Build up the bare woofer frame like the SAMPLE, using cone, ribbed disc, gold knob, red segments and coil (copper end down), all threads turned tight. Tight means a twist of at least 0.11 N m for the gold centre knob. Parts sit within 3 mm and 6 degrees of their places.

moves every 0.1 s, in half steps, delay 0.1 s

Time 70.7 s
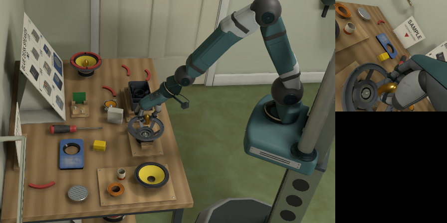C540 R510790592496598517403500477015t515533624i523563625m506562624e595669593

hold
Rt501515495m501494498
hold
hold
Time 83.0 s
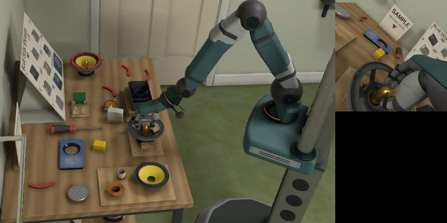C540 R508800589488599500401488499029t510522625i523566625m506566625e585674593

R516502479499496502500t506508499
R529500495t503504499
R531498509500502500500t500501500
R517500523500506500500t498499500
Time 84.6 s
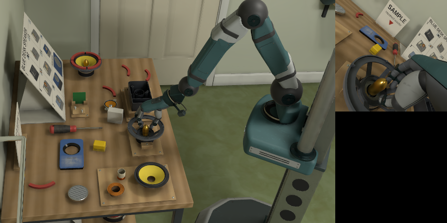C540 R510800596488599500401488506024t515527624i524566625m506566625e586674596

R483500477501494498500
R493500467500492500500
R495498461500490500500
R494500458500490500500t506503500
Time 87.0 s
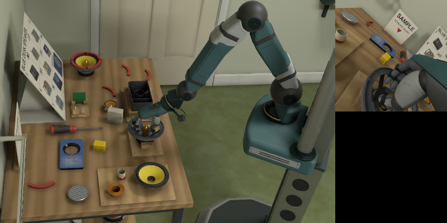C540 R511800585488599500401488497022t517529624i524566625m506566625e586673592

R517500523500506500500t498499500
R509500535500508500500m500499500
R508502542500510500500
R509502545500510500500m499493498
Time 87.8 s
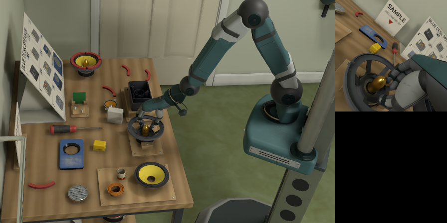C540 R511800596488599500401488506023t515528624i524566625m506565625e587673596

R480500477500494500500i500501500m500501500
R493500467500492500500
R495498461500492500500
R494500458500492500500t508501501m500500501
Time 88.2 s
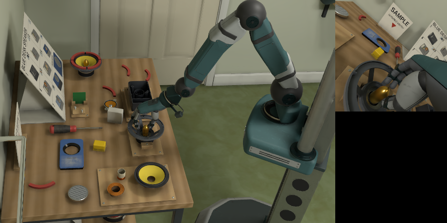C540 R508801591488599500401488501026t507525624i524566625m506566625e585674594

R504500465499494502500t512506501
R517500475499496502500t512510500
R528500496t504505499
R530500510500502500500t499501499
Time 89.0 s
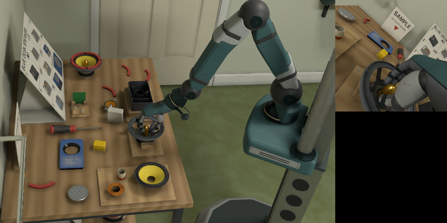C540 R512800589487599500401487501026t516527625i524567625m507571627e587673593

Ri500499500m499494498
R493498502m500498500
R499498502m500501501
hold
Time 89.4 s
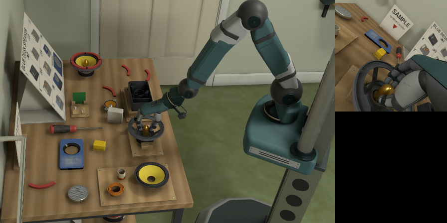C540 R510800591488599500401488501023t515527625i524566625m506564625e586674594

R502500504500502500500
R505500524500506500500
R505500539500508500500
R492500524
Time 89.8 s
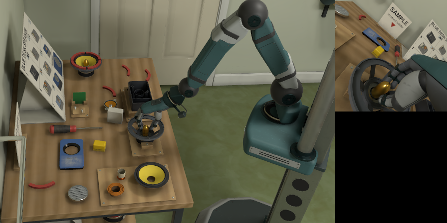C540 R511800594488599500401488504024t515527625i524566625m506566625e586673594

R478500499500500500500
R483502477500494500500
R493500467500492500500
R496500462500492500500
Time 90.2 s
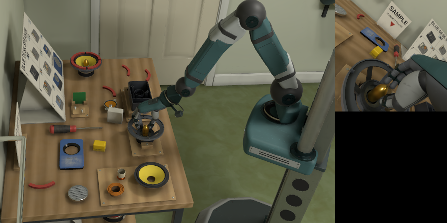C540 R508800592488599500401488502026t509525624i524566625m506566625e585674594

R494500458500492500500t507502500
R504500465500492500500t509506499
R517500478t508509499
R528500496t502504499
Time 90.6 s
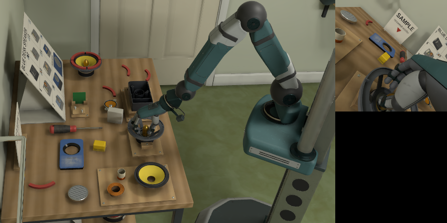C540 R509801585488599500401488497025t516526624i524566625m506566625e585674592

R530500510500502500500t499500500
R517500523500506500500
R509500535500508500500
R509502545498510499500t499499500m499494498
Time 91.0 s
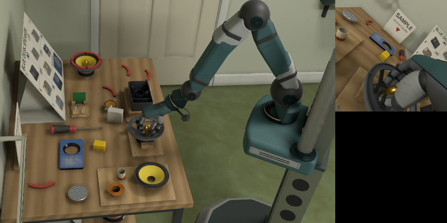C540 R513800588488599500401488499026t516528624i524566625m507572627e587673592

R509502545498510499500m499492497
R498504539500508497500m499492497
R485502529501506498500i497491498m500498499
R475500509500502500500i498492499m500501501
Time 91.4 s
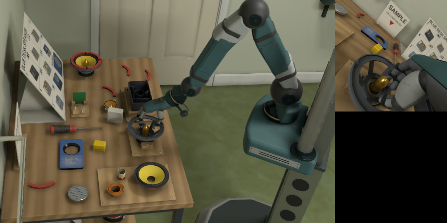C540 R512801595488599500401488505025t516527624i524569626m506564624e587673595

R472500491500498500500i499497500
R481500475500494500500i501500501
R493500467500492500500i501502500
R495500461500490500500
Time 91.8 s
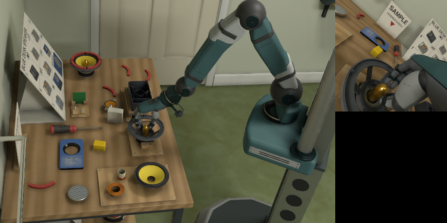C540 R508801593488599500401488503025t512526624i524565626m506566625e585674595

R493500460500490500500t505503500i500501500
R503500467t508507500
R519500479499496502500t505509500
R529498495t501503500
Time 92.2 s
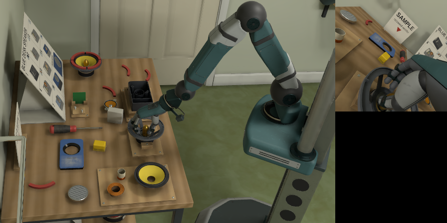C540 R509801586489599500401489497025t516527624i524566625m506566625e585674592

R530500510500502500500t499500500
R517500523500506500500
R509502535500508500500m500498499
R509502545498510499500t499499500m499494498
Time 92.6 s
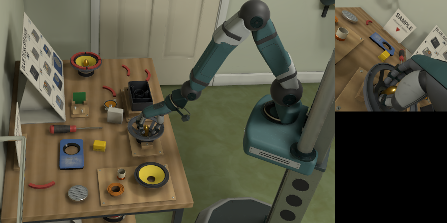C540 R513800588487599500401487499026t516528624i524566626m507572627e588673592

R509502545500510497500m499492498
R500502540501508498500m499492498
R485502529500506500500i497491498m500497499
R474502508500502500500i498492498m500501500
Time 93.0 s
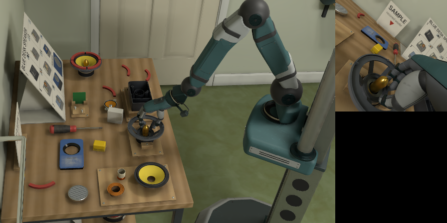C540 R513800595488599500401488505025t515527624i524569626m506565625e588673595

R472500491500498500500i500497499
R481500478500494500500i501500501
R493500467500492500500i501502501
R495500461500490500500
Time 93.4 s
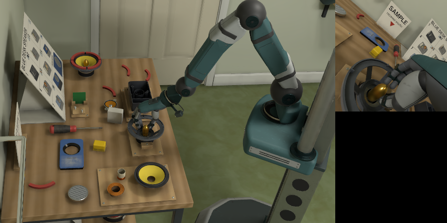C540 R508801593488599500401488503024t511526624i524565625m506566625e585674595

R493500460500490500500t506503500
R503500467t509507500
R517500478499496502500t507509499
R529498495t502504499
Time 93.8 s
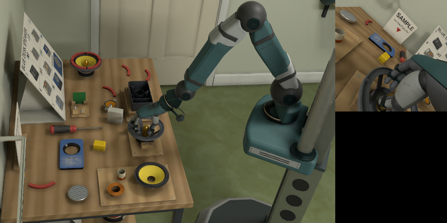C540 R508801586488599500401488497025t516527625i524566626m506566625e585674592

R530500510500502500500t499500500
R517500523498506499500
R506502532498508499500
R494502528t499499500m499494499
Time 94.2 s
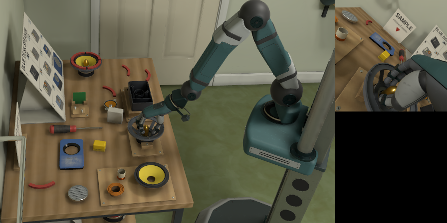C540 R513800588488599500401488499026t516528625i524566626m507572627e587673592

R485502516m499492498
R488502506
R495500504500500500500
R499498502m500501500
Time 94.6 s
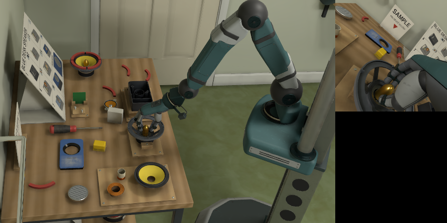C540 R511801590488599500401488501023t515527624i524567626m506565625e586674594

hold
R499500504
R502500524500506500500
R502498540500510500500
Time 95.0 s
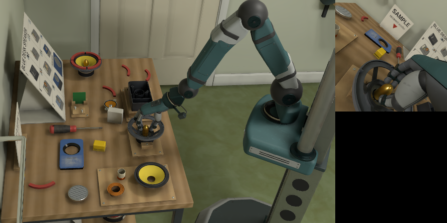C540 R510801591488599500401488502024t515527624i524567626m506566625e586674594

R493498525
R481500498500498500500
R483500477500494500500
R491500465500492500500
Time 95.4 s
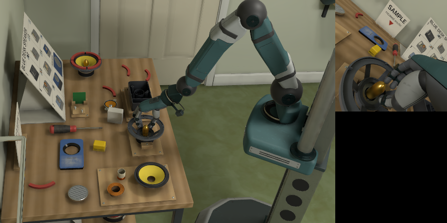C540 R508800594488599500401488504024t515527624i524567626m506566625e586674595

R495500461500492500500
R493500460500492500500t506503500
R503500467500492500500t509507500
R517500478t507510499
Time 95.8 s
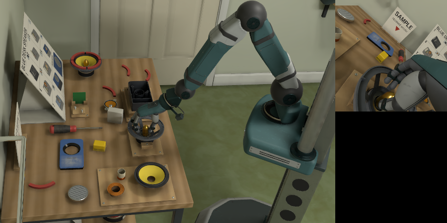C540 R508800587488599500401488498029t513522625i524567626m506566625e585674592

R529500495t502504499
R530500510499502502500t499500500
R519500525500506500500
R509500535500508500500
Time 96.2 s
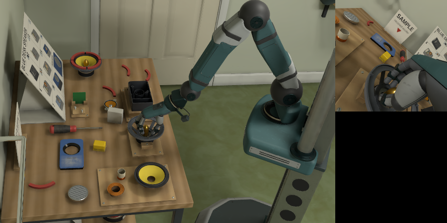C540 R513800586487599500401487498025t517528624i524567626m507570626e587673592

R509502545500510500500t499499500
R508502539498510499500m500492498
R495504514500504497500i498495499m500493498
R480504490504494498500t500499500i497492498m500499500
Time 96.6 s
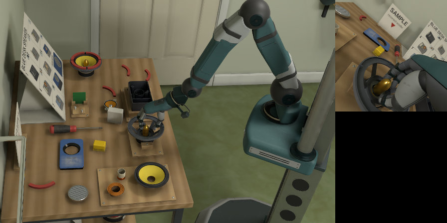C540 R513800593487599500401488504027t516527624i526573627m506566625e588673594

R483504482516478499500i498493498m500502500
R493504487528464499500i499496499m500503501
R502508491543450500500i500501500
R503510492550440501500
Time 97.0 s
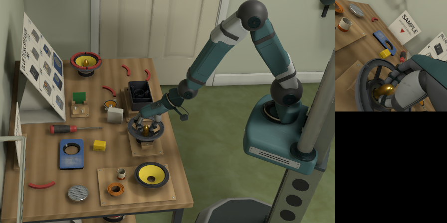C540 R511801591486598517403490477025t515526624i523565625m506567625e586674593

R502510491546448500500
R502506494533460500500t500505500i500497501m500495500
R501504498517478501500
Rt500505500i500496500m500494500
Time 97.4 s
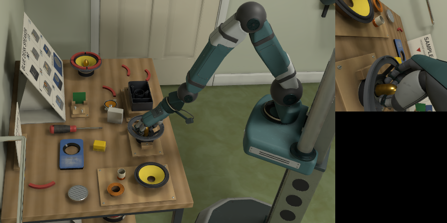C540 R511803590478591535414500448022t516528625i523566626m506565626e585675591

R500500500500500500500t500505500i500499500m500494500
R500500500500500500500t500506499i500495499m500497499
Rt501518494i499489497m500492496
Rt502523491i498486496m499490494
Ri498488496
R500500500497504498500t502524491i498486495m499489495
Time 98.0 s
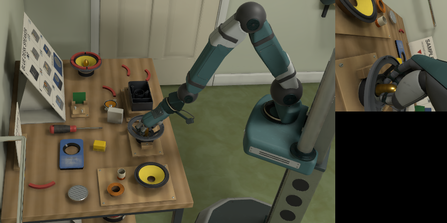C540 R511803590478591536415500447015t516532624i524563626m506561625e585675591

R496498502483522492500
R495496504468540486500t503524491
R495496506459554484500
R495496509457560487500t506528489i497486496m500488495
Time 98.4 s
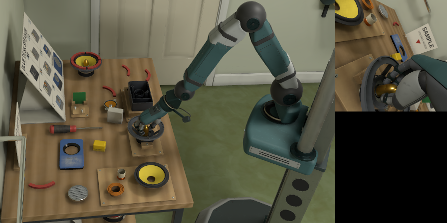C540 R510803590491597524406500466014t513532624i525562625m506561625e585675592

R498498509456562494500t508531487i497485495m500486494
R500498510456564499500t509533485i497484494
R503500510455564503500t511533486
R504500508454562507500t513532486m498484493
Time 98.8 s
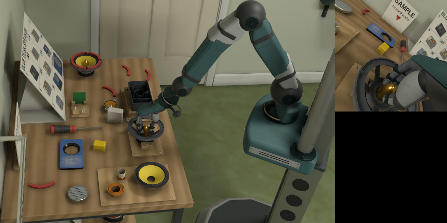C540 R510803591499600493401500512013t509533624i525560625m507561625e585675594

R504502508456558514500
R507502508458554518500t517531486i495485494m498482492
R505502506459548521500
R505504506463540522500
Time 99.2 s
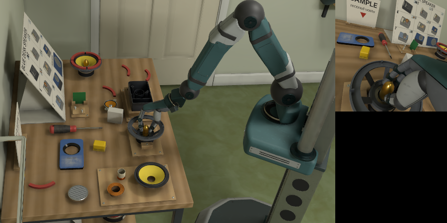C540 R511803591476590464416499554011t506535622i525561626m505562625e583676596

R503504502476524515500t519529487i496482492
hold
Rt520529487i496481492
hold
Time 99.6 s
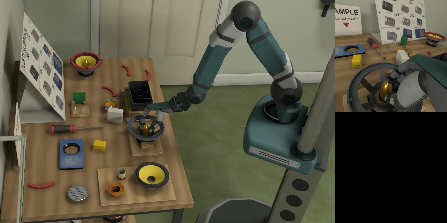C540 R511803591466584458422500563011t507536622i524562626m505562626e582677596

Rt514522492i497485495m500487494
Rt506508498i500495498m500495498
Rt500499500i501501500m500501500
Rt500497500i500503500m500503500
Rt501495500i500505500m500506500
Rt506492501i499506499m501507499
Rt509491502i499504499m501507500
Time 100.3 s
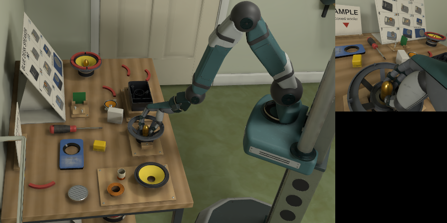C540 R511803591466584458422500563019t506532622i525566626m505565625e582677596

R500500500500500500500t509493502i499501500m502506500
R499496502t505496501i500502500m501508500
R497476500i500501500m501508500
R498456496500498500500t500495500i500506500m500512500
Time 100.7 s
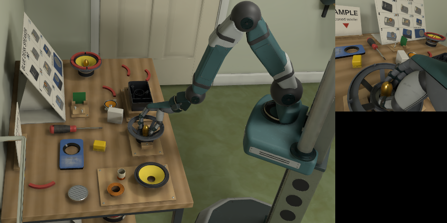C540 R511802591466584458422500563031t515524624i524569625m507570624e582677596

R495448484504492498500t500492500i500508500
R487452467511482496500m499503500
R470470437523464493500
R459488408532448492500m500498501
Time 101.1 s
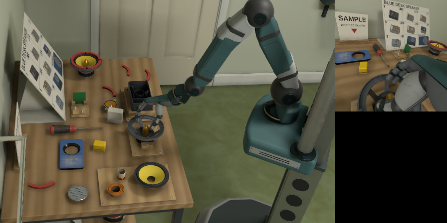C540 R508792584474588461414497551047t515517624i524577625m506579625e591671593

R453496393536442490500
R453498388536440490500
R454498386535440494500
R455500387534440496500
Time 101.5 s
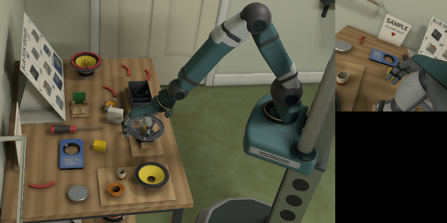C540 R500791566492597476401496515047t515516624i524577625m507578626e588673587

R457508389534440496500
R462518398530446498500
R475534428518464499500
R490544464509482502500
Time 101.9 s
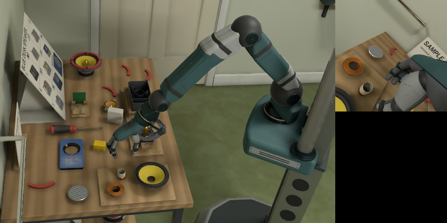C540 R491794545500600498404500474047t515516624i524577625m507578626e580680578

R498532486
R501512496500498500500
hold
hold
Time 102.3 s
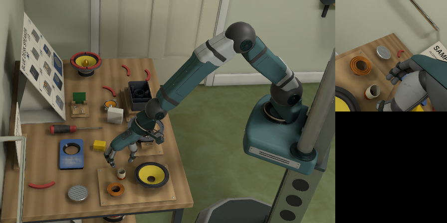C540 R491799542500600500405500469047t515516624i524577625m507578626e576684574

R503520490
R506538482499498502500
R504546485
R502542494500498500500
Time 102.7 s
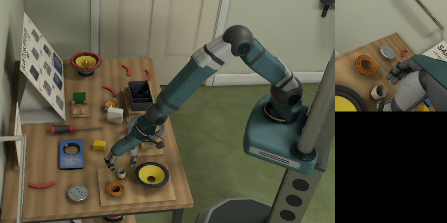C540 R491805540500600500405500468047t515516624i524577625m507578626e574686573

R501526498
hold
hold
R500498500
Rt500501500i500499500m500499500
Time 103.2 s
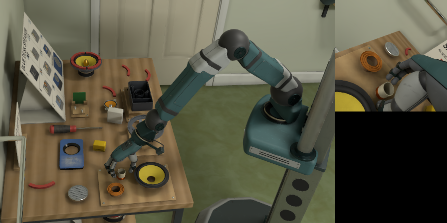C540 R491809540500600500405500467047t515516624i524577625m507578626e572690572

Rt500505500i499497500m500497499
R497500500i500495500m500495500
Rt500511500i500488500m500488500
Rt500511500i500488500m500488500
R500498500t500510500i500492500m500489500
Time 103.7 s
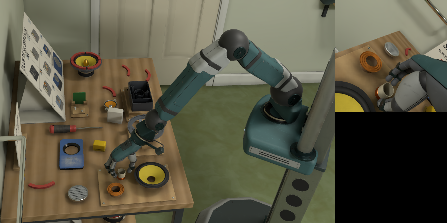C540 R491809540500600500405500467036t515521624i524572626m507573626e572690572

Rt500503500i500495500
Ri499498499m500499499
Rt501508497i499495498m499497497
Rt502515496i499493498m499495497
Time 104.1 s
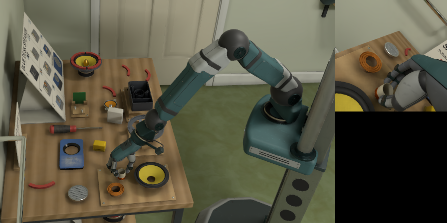C540 R491809540500600500405500467023t515526625i524564626m507564626e572690572

R500498500t502515496i499493498
R500480500t501515496i499492498m500494498
R500458500i499491498m500493498
R502446501
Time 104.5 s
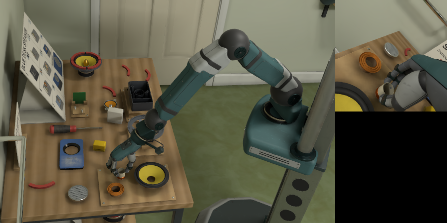C540 R491808540500600500405500467021t515528624i524564625m506564625e572689572

R502440501
R502426507500502500500
R507414520500504500500
R521434554500508500500
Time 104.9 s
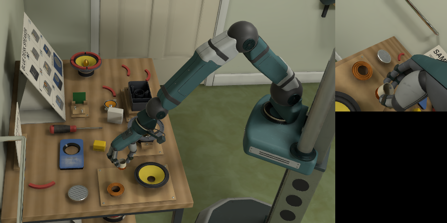C540 R491794540500600500405500468021t515528624i525564626m506564625e579682574

R533464586500514500500
R538488602501518498500
R540498609501520498500
R542500610501520498500
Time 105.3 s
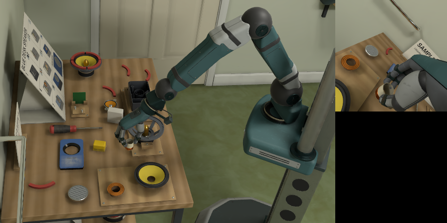C540 R498784558500600499402499478021t515528624i525564626m506564625e590672584

R540500612501522498500
R539500610500522500500
R537504606500522500500
R529514583501516498500
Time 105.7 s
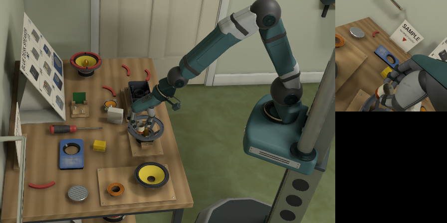C540 R506784578499600499400499492020t515528624i525564626m506564625e596668590

R519524555501510498500
R508520529
R503510512500502500500
hold
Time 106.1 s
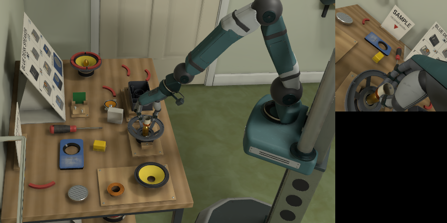C540 R510788590500600500400500501020t515528624i525564626m506564625e596668593

hold
hold
R499498502
R499502502498502499500t503515496i498491497
R499508502496508499500
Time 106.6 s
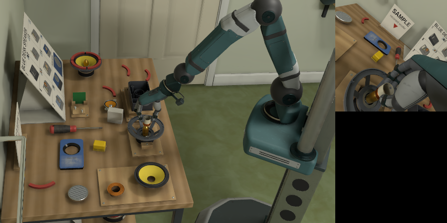C540 R510788590500600500400500501020t515528624i525564626m506564625e596668593

R499520502494508501500
R502532501497506500500
R502540501
R500542500
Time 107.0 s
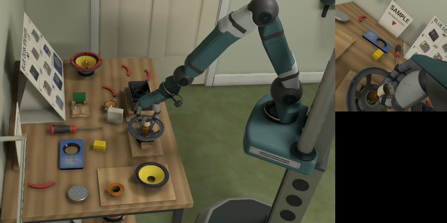C540 R510792591500600497400500506021t515528624i524564625m506563625e593670594

R500540500500500500500
R501534498
R500528500
R500524500
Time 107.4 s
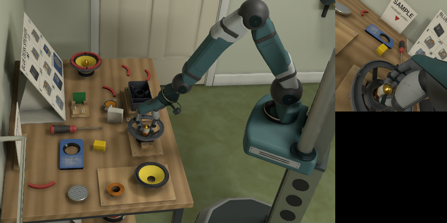C540 R510801590500600496400500506021t515528624i524564625m506563625e587673594

R500518500
hold
hold
hold
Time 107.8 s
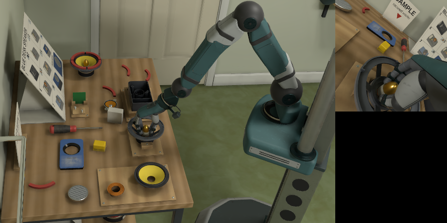C540 R510804590500600496400500506021t515528624i524564625m506563625e584675594

Rt501508498i499495499m500497499
Rt500499500i500499500m500499500
Rt500498500i500502500m500502500
Rt500496500i500504500m500504500
